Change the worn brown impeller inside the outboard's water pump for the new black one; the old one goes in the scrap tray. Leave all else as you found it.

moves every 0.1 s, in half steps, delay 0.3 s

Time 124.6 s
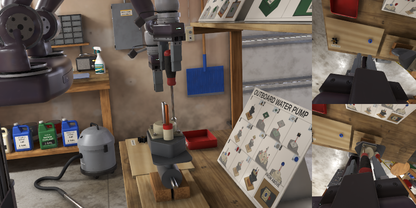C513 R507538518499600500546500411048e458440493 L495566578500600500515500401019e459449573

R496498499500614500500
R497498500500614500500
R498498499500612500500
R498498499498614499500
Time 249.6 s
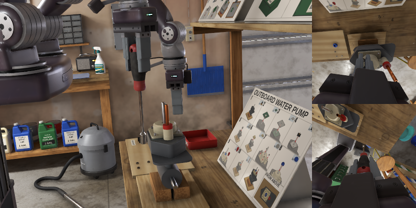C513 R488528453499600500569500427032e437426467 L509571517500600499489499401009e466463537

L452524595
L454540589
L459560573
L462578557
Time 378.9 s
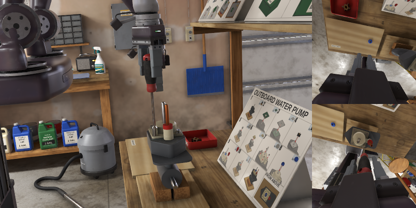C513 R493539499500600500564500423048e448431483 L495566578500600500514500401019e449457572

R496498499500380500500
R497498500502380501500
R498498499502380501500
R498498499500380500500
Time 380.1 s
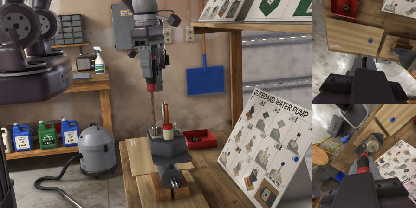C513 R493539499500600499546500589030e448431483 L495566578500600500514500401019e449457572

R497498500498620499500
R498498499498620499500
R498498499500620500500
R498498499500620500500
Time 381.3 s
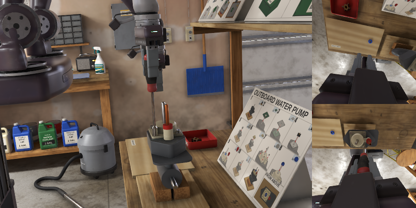C513 R493539499500600500524500403030e448431483 L495566578500600500514500401019e449457572

R496498499498620499500
R498498499498620499500
R498498499500620500500
R498498499500620500500
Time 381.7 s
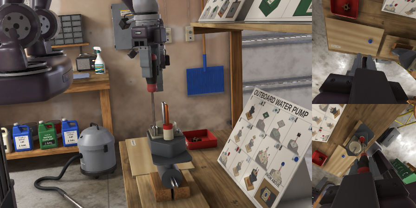C513 R493539499500600501440500420030e448431483 L496566578500600500514500401019e449457572

R497498497500620500500
R496498499498620499500
R496498499498620499500
R497498500498620499500
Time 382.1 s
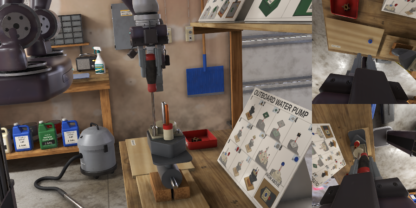C513 R493539499500600501400500495030e448431483 L496566578500600500514500401019e449457572

R498498499500594500500
R498498499500548500500
hold
hold
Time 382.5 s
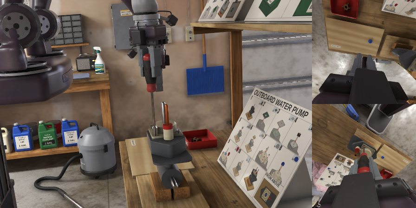C513 R493539499501600500432501573030e447431483 L495566578500600500514500401019e449457572

R497498500500500500500
R497498500500500500518
hold
hold
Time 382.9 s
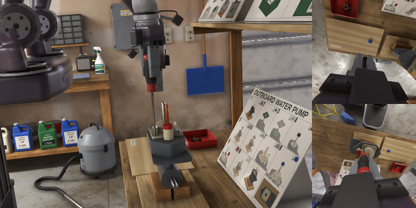C513 R493539498501600500449500586030e447431483 L496566578500600500514500401019e449457572

hold
R498498499500474500500
R498498499500430500500
R497498500502398501500
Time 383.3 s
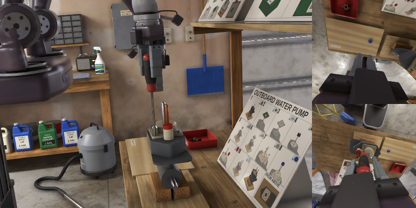C513 R493539499501600500449500586048e447431483 L495566578500600500514500401019e449457572

R496498499502388501500
R497498497502386501500
R498498499500384500500
R497498500500386500500
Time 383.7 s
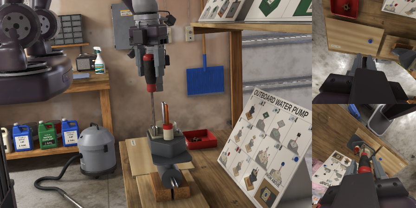C513 R493539499500600500413500549048e447431483 L496566578500600500514500401019e449457572

R497498500502386501500
R496498499502388501500
R498498499502386501500
R498500499500386500500
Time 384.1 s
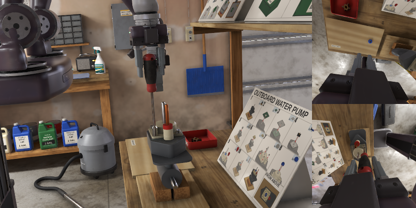C513 R493538499500600500406500467048e447431483 L496566578500600500514500401019e449457572

R498500499500388500500
R496498499502388501500
R497498500502386501500
R498498499500386500500
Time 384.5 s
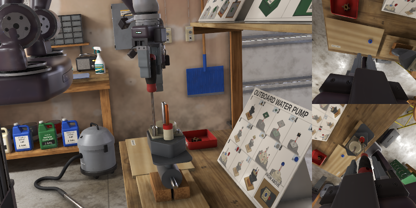C513 R493539498500600500461500408048e448431483 L496566578500600500514500401019e449457572

R498498499500386500500
R497498500500388500500
R497498500502386501500
R497498497502386501500
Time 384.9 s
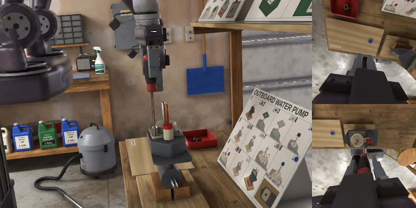C513 R493539498500600500542500409048e448431483 L495566578500600500514500401019e449457572

R498498499500386500500
R498500499500388500500
R497498500500386500500
R497498500500386500500
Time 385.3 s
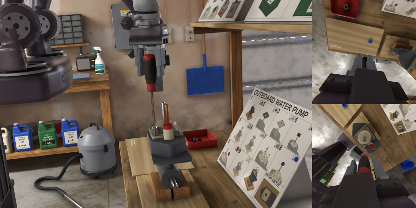C513 R493538498499600500595501470048e448431483 L496566578500600500514500401019e449457572

R498498499502386501500
R497500497502386501500
R498498499503386500500
R497498500501386498500
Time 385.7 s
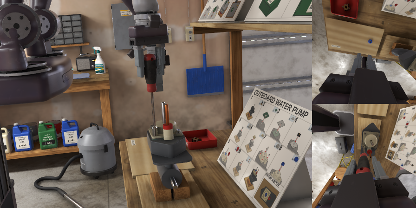C513 R493538499500600499586500550048e447431483 L495566578500600500514500401019e449457572

R497498500500386500500
R497498500500410500460
R498498499500456500460
R498500499500488500460
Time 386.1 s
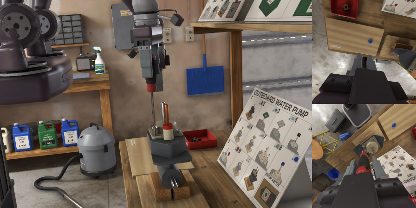C513 R493538499501600500521500598048e447431483 L496566578500600500514500401019e449457572

R497500497500500500490
R497500497500526500490
R497500497500570500490
R498500499500602500500
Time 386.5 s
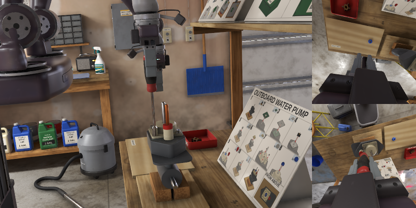C513 R493538499500600500490500600032e447431483 L495566578500600500514500401019e449457572

R497500500498612499500
R497500500498614499500
R497500500498614499500
R498500499500614500500
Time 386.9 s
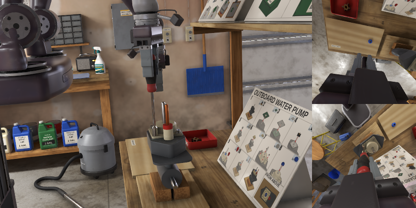C513 R493538498500600500543500590032e447431483 L495566578500600500514500401019e449457572

R498500499500614500500
R498500499500612500500
R498500499500614500500
R496500499498614499500
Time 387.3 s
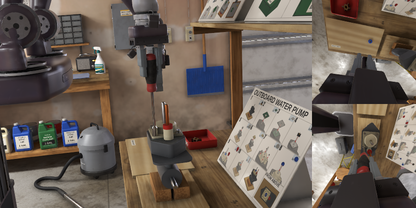C513 R493538499500600500595500530032e447431483 L495566578500600500514500401019e449457572

R496500499498614499500
R498500499500614500500
R498500499500614500500
R498500499500614500500
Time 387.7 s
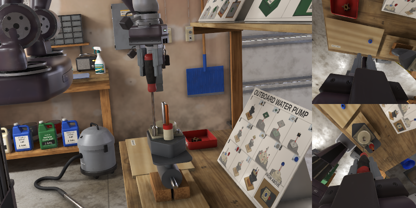C513 R493538499500600500586500449032e447431483 L495566578500600500514500401019e449457572

R497500500498614499500
R497500500498614499500e506496502
R497500497500614500500
R497500497500614500500
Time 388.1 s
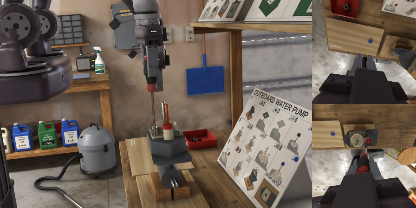C513 R493538499500600500520500402032e447431483 L496566578500600500514500401019e449457572

R498500499500614500500
R497500500498612499500
R497500500498614499500
R497500497500616500500
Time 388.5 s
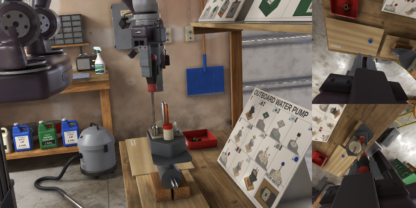C513 R493538499500600500441500419032e448431483 L496566578500600500514500401019e450456572

R497500497500616500500
R498500499500614500500
R497500500498612499500
R497500500498614499500
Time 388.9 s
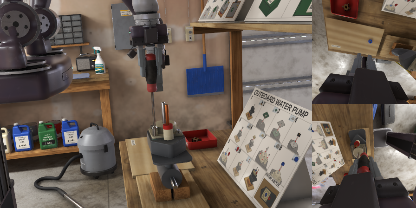C513 R493538498500600501401500490032e448431483 L495566578500600500514500401019e450456572

R497500497498614499500
R498500499500588500500
R498500499500544500500
hold
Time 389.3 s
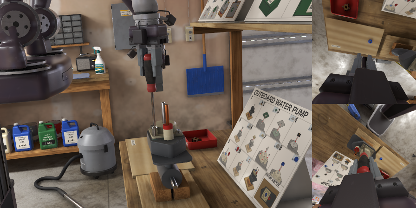C513 R493538499501600500425500567032e448431483 L495566578500600500514500401019e450456572

hold
R497500500500500500516
hold
hold
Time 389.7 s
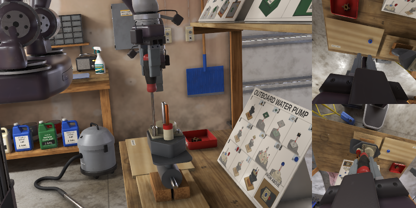C513 R493538499501600500449500586032e448431483 L495566578500600500514500401019e450456572

hold
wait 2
R498498499500490500500
R498498499500450500500
R498498499500406500500
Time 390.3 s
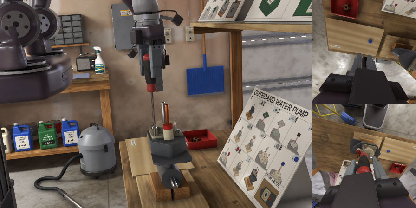C513 R493539499500600500449500586048e448431483 L496566578500600500514500401019e450456572

R497498500502386501500
R497498500502382501500
R497498497502378501500
R497498497502380501500
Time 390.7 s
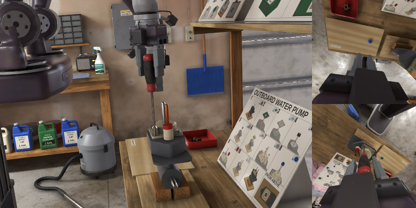C513 R493539499500600500416500555048e448431483 L495566578500600500514500401019e450456572

R497498500502382501500
R497500500502380501500
R497500500502378501500
R498498499503378500500
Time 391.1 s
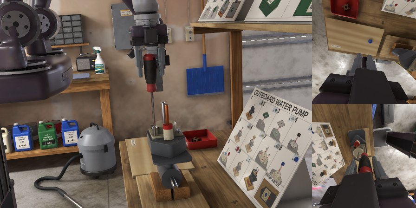C513 R493538498500600500404500470048e448431483 L496566578500600500514500401019e450456572

R498498499501378498500
R497498497500380500500
R496498499500382500500
R497498500502380501500
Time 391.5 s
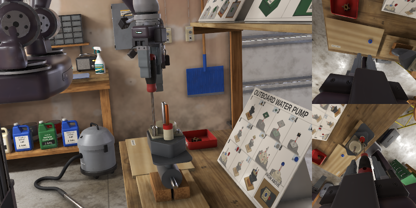C513 R493538499500600501463501407048e448431483 L496566578500600500514500401019e450456572

R497500500500380500500
R498500499500378500500
R498498499500380500500
R498498499500380500500
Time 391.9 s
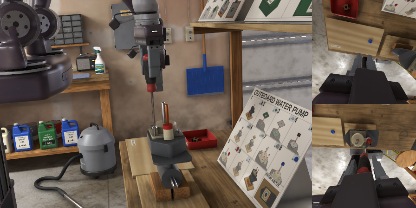C513 R493538499500600500547501412048e448431483 L495566578500600500514500401019e450456572

R496498499500378500500
R496498499502380501500
R498498499502380501500
R498500499500380500500
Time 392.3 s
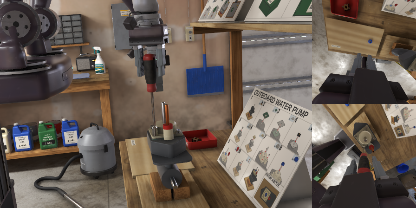C513 R493539498500600500598500481048e448431483 L496566578500600500514500401019e450456572

R498500499500382500500
R497498500500388500460
R497498500500428500460
R498498499500474500469
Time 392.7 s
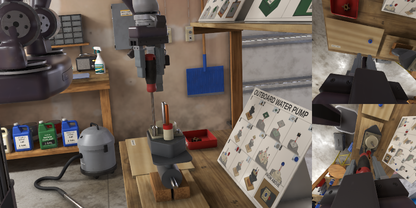C513 R493539498500600500577500563048e448431483 L496566578500600500514500401019e450456572

hold
R498498499500500500500
hold
hold
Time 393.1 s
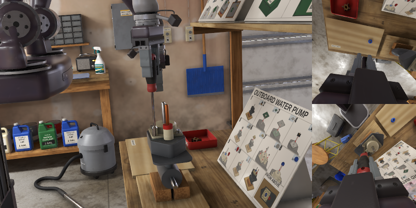C513 R493539499500600499544500590032e448431483 L495566578500600500514500401019e450456572

R496498499501548498500
R496498499500596497500
R497498500498618499500
R500498500500618500500
R498498499500618500500
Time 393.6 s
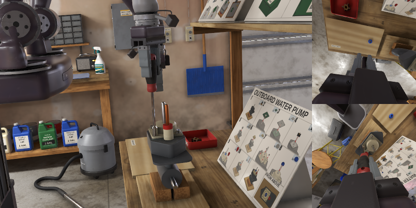C513 R493539498500600500563500577032e448431483 L496566578500600500514500401019e450456572

R498498499498616499500
R497498500498620499500
R497498497498618499500
R497498497498618499500
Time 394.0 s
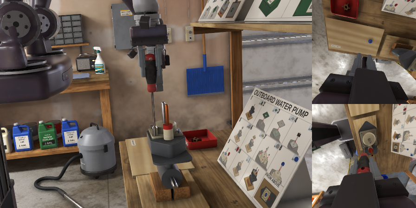C513 R493539499500600500600500502032e448431483 L496566578500600500514500401019e450456572

R497498497498618499500
R498498499498618499500
R498498499498618499500
R497498497500618500500
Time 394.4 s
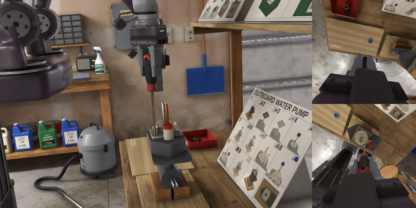C513 R493539499500600500567500425032e448431483 L495566578500600500514500401019e450456572

R497498497500612500500
R497498497500584500500
R497498500500556500500
R497498500498540499500
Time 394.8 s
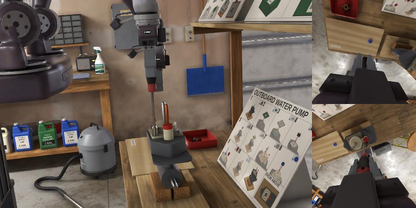C513 R493539499500600501487501401032e448431483 L496566578500600500514500401019e450456572

R497498500499538502500
R497498497500536500500
R497498497500536500500
R496498499500538500500
